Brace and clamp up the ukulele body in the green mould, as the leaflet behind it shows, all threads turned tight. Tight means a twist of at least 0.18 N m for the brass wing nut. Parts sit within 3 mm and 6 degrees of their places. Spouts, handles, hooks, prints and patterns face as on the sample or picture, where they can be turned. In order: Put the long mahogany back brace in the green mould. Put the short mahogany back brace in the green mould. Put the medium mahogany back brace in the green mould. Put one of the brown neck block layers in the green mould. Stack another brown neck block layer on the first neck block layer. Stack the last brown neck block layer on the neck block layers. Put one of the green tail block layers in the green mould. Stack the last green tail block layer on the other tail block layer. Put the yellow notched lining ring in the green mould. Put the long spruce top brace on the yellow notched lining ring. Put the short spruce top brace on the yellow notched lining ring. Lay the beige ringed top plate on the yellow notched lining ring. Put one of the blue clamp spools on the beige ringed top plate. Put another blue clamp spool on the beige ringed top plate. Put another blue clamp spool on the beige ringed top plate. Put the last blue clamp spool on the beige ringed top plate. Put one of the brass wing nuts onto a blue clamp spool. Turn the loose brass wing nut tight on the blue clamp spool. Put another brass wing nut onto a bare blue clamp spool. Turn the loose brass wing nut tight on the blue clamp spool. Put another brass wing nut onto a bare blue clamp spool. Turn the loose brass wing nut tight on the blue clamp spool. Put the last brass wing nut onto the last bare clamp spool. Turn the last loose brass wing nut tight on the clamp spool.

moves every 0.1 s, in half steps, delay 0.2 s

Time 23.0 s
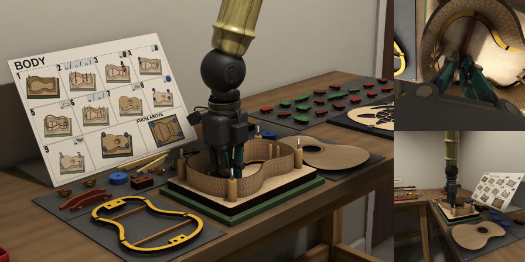C519 R512628541501600500574499567013e554458554

R487442500500490500500
R470426499500480500500
R439434498500462500500
R412456494500444500500
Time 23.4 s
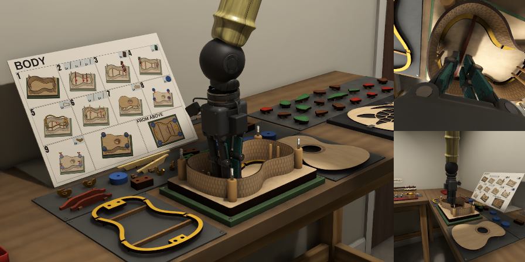C519 R511621541501600500572499569013e560455557

R398480496500436500500e486554558
R397496498500434500500e471566552
R398506496500434500500e461572541
R397512493499434502500e454576531
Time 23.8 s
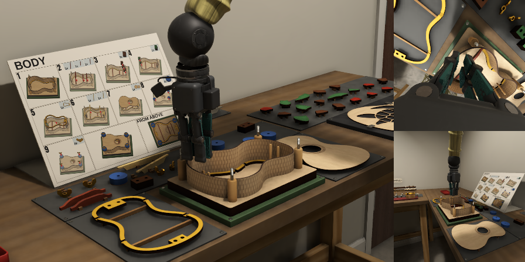C519 R494611540501600500542499591013e563459568

R400518492499436502500e453580524
R399522494501436503500e451582519
R398524496501434503500
R399526494499434502500
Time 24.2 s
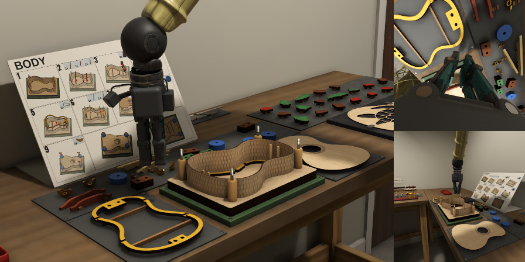C519 R472613539501600500495500600013e554475575

R404532492499438502500
R414536495501444503500
R443534495501462503500e468562493
R470530497499480502500
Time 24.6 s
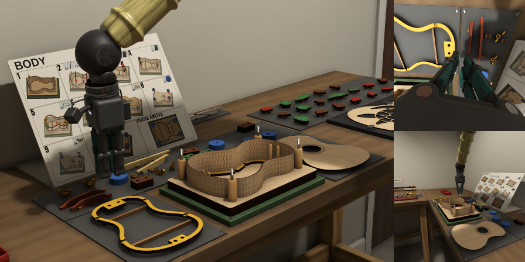C519 R451619538501600500449501586013e543494576

R490516498
hold
R501500498
hold
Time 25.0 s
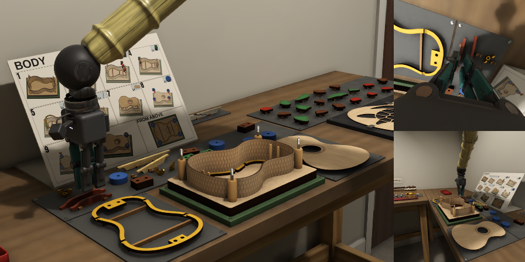C519 R443625537501600500433501575013e538504575

hold
hold
hold
hold
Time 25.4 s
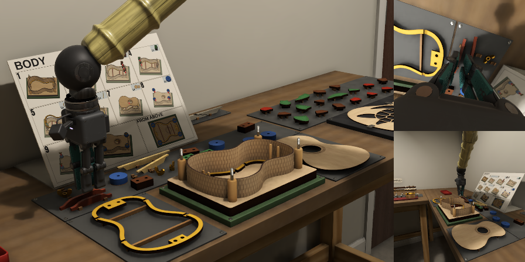C519 R443625537500600500434500575013e538503575

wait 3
R499506497500498500500
R499514497
R499524497
R500528500
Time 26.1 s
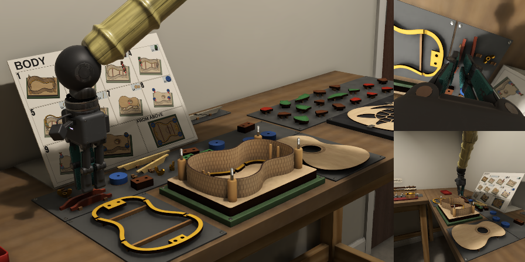C519 R442625537500600500433500574013e538504575

R500526500
R500516500
R500508500
hold
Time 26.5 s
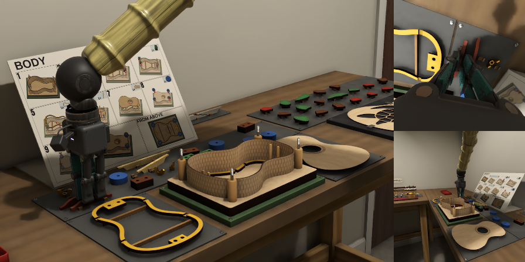C519 R442631537500600500433500574013e536507575

hold
R500498500500500500487
hold
hold
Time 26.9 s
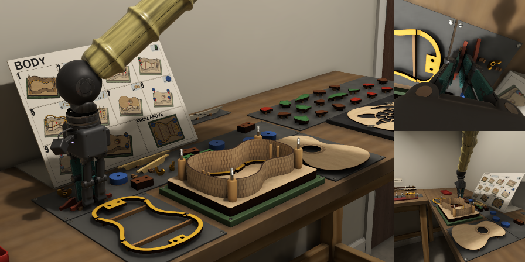C519 R442632537500600500433500574013e536507575

hold
hold
hold
R500486500
R503468499
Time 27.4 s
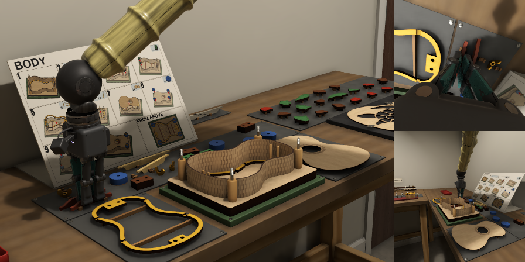C519 R442631537500600500433500574005e536507575

R510438502500506500500e522460510
R524418505500512500500e533442514
R550412511502526501500e550418517
R576424518504540502500
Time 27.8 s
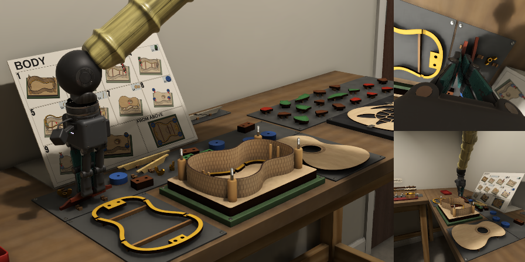C519 R443625537500600500434500575005e538503575

R593440522504550502500
R605458526504556500500
R611474528504560500500
R613484527504562500500e562420492
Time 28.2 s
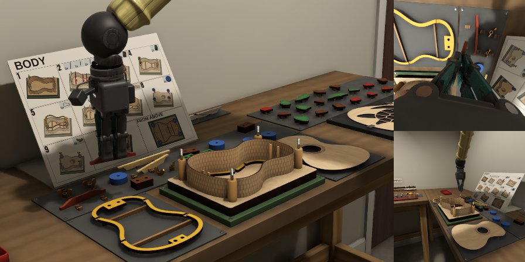C519 R458608541498600502457497590005e551482578

R615492528505562498500
R617498529505562498500
R615502528504562495500
R615506528504564495500e540444468
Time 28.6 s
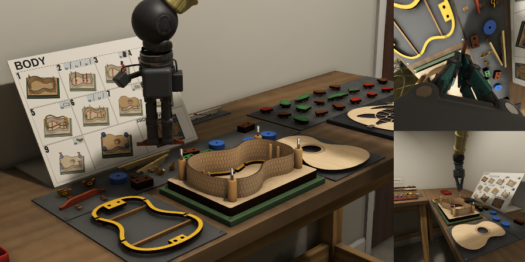C519 R482604547499600507501493600005e564464576

R616510531506564496500e535450468
R614514530504562495500e528456465
R605524526504556495500e514470467
R589532522504548495500
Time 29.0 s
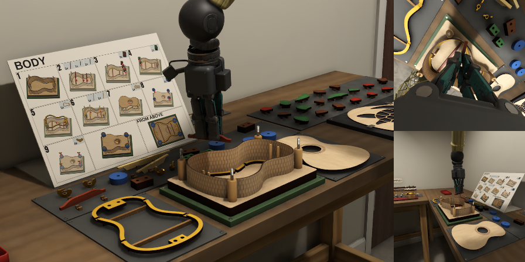C519 R506605553504599509545490589005e574451569

R556532513502532496500
R525528508502516496500
R508518502501504498500
hold
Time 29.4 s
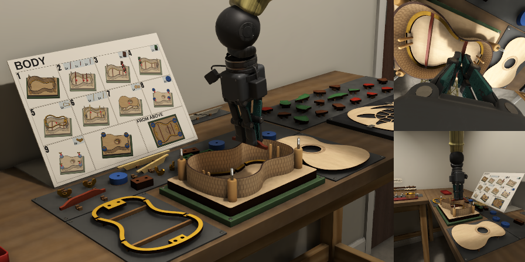C519 R525610558509599509572487568005e575446563

hold
hold
hold
hold
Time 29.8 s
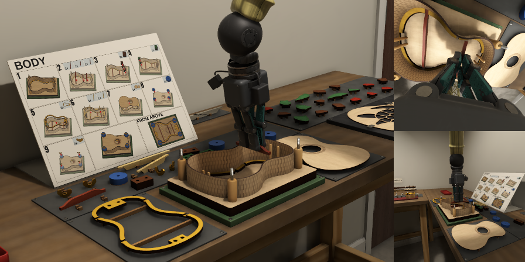C519 R526613558510599509574486566005e573447562

R500500500
hold
hold
hold
hold
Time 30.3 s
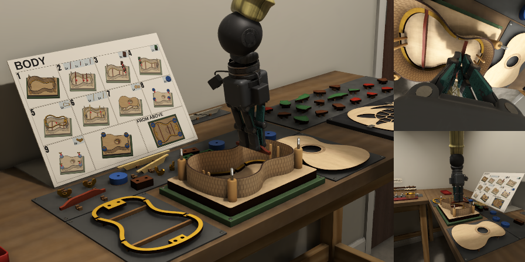C519 R526613558510599509574486566005e573447562

R501506498
R500512500
R500520500
R498526499
R495532496
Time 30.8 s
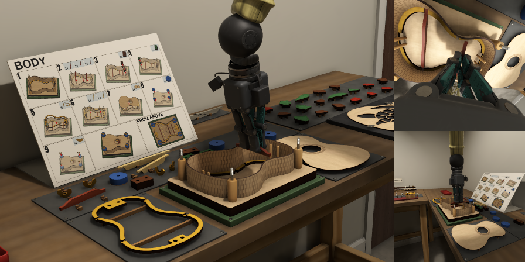C519 R526614558510599509574486566005e572448562

R493532492
R491534491
R493532492502500501500e466522488
R495524496e476516491
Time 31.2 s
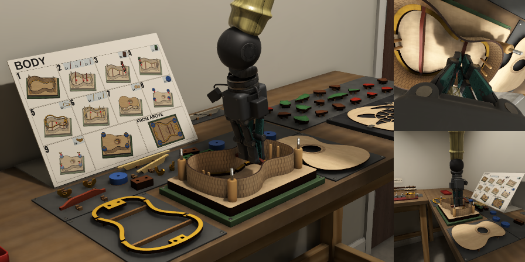C519 R525620557510599509574486566005e565452560

R499516497
hold
R500502500
hold
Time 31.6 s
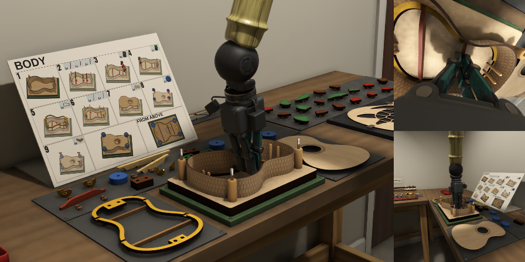C519 R524626556510599510574486566005e560456558

hold
hold
R501500498
R501502498
R500504500
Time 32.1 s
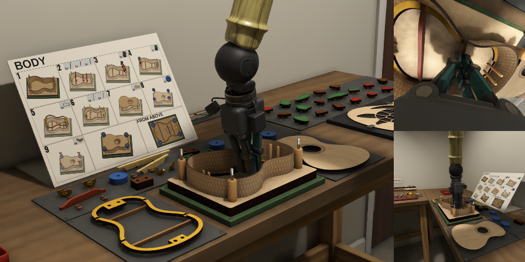C519 R524626556510599510574486566005e559456558

R500504500
hold
R499502497
hold
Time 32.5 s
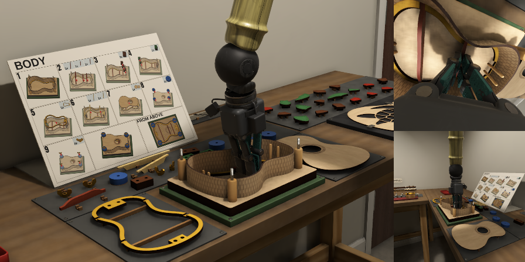C519 R524627556510599510574486566005e559456558

hold
R498502499496500503500
R500502500492500507500
R500504500490500511500
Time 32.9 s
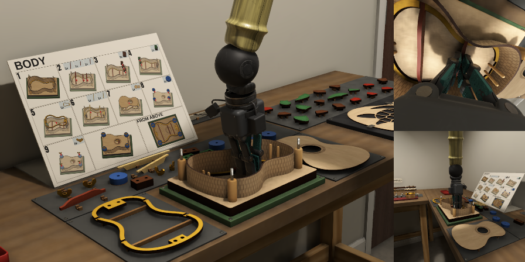C519 R524627556510599510574486566005e558457557

R502506501490500511500
R502504501491500509500
R502502501492500507500
R500502500496500505500
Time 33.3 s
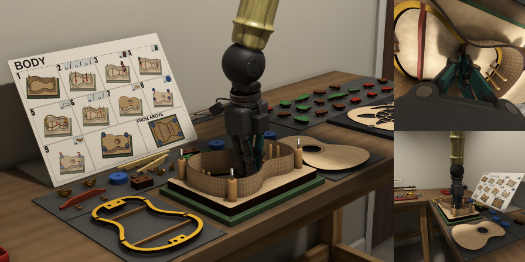C519 R524628557504600504574495567005e562457563

hold
hold
R500500500500500500510
R500500500500500500507
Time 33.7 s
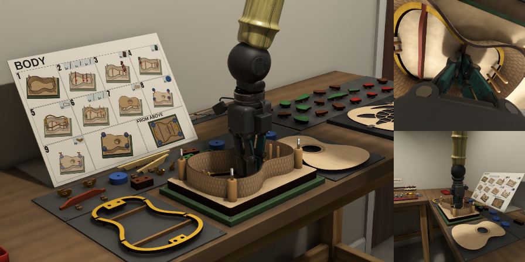C519 R524628557500600500574500567005e564457566

hold
hold
R501498498
R501486498
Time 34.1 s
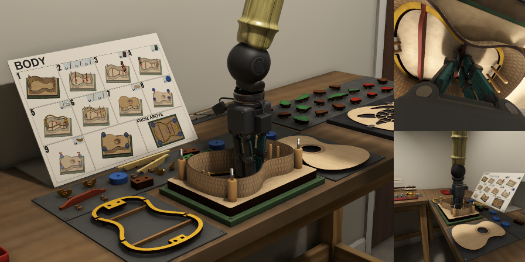C519 R524629557500600501574500567013e564457566

R498468499500498500500
R487440498500492500500
R469418494500484500500e575472542
R439422489500466500500
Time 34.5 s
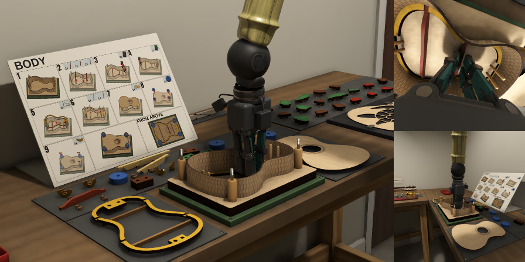C519 R524625557500600501574499567013e567455567

R408438485500450500500
R387460482498440499500
R382478479498436499500
R379492480500434500500e452570537
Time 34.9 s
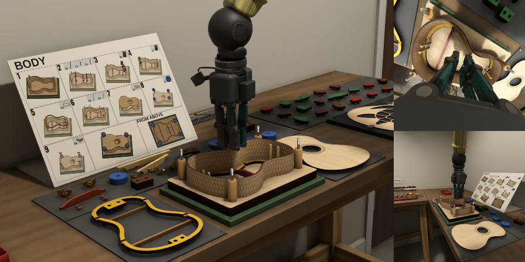C519 R512610555500600501556500583013e578453576

R379500480500432500500e442576528
R377506479499432502500e436580518
R377510479499434502500e434580508
R380516478499434502500e429584500
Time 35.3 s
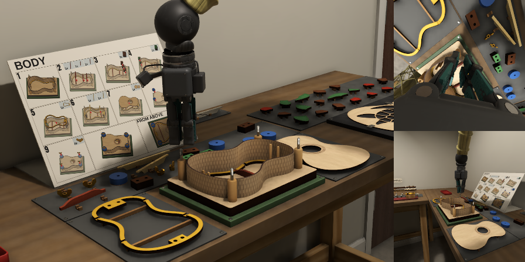C519 R487607550501600500510500599013e568467584

R382522479499434502500e429586491
R382530479501434503500e426592483
R383538480501436503500e426598478
R400554481499446502500
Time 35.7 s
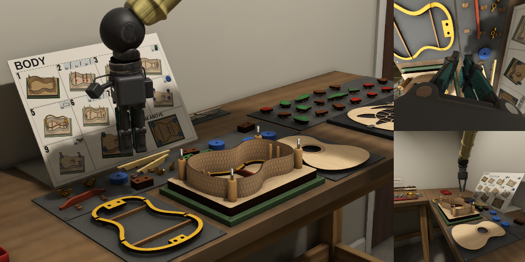C519 R461610546501600499462501592013e554485584

R423564485499458502500
R454558489501474503500
R480542495501488503500
R495522497
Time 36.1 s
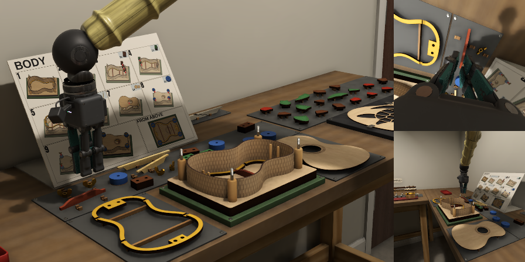C519 R440620543502600499429502570013e539505579

R500508500
hold
hold
hold
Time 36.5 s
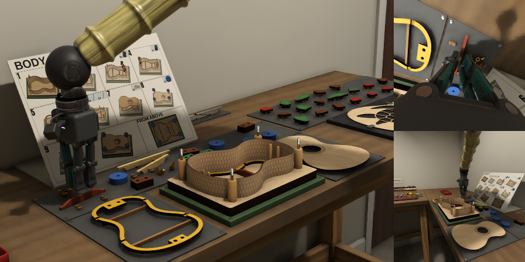C519 R437626542501600499425501566013e537510577

hold
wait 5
R501506498
R501512498
R500520500
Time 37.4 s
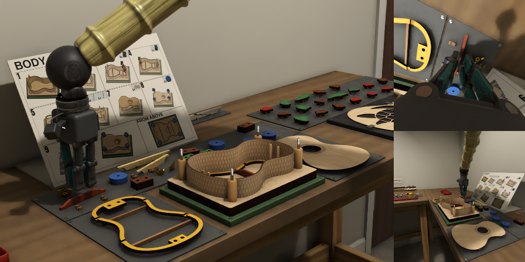C519 R437626542500600499425501566013e537510577

R500524500
R500524500e496518503
R499516497e498516504
R501508498
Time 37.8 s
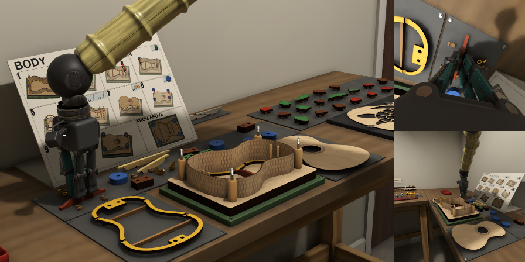C519 R437630542501600499425501566013e536512577

R500502500
R500498500500500500487
R500500500
hold
